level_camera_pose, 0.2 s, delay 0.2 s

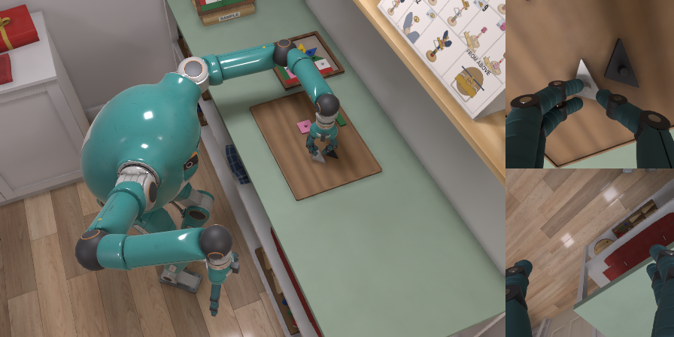R -92 1196 472, 0 100 0, 26 0 96, 126, tips 0 -75 146, 12 74 147, -12 74 147. L 217 1396 1036, 0 100 0, 99 0 -16, 14, tips 0 16 145, 12 -15 147, -12 -15 147. Base. Camera 1443, -1 82 57, 100 1 0
R477799368500600500526500596126t500500500i500500500m500500500 L554849509500600500599500484014t500500500i500500500m500500500 B500500500

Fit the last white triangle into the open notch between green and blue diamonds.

L554853509500600500599500484002t500493500i500507500m500507500
